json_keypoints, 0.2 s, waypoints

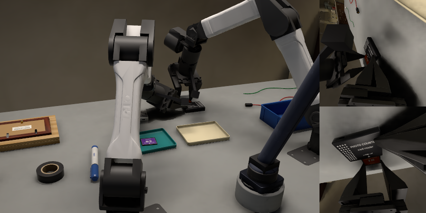R 491 -145 17, 40 -9 -91, 24 97 1, 42. L 431 -104 22, 15 -85 -50, -8 49 -87, 0. Camera -410 518 509, 77 -48 -43, -52 -85 2
{"right": {"points": [443.2, -134.4, 126.4, 483.5, -175.5, 16.7, 498.7, -115.3, 17.3]}, "left": {"points": [412.7, -1.3, 81.9, 430.1, -98.9, 13.7, 431.6, -108.8, 31.0]}}

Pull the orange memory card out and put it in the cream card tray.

{"right": {"points": [447.3, -133.5, 126.8, 489.0, -169.3, 17.0, 501.5, -118.8, 17.6]}, "left": {"points": [412.5, -1.4, 82.0, 430.1, -98.9, 13.5, 431.6, -108.8, 30.8]}}
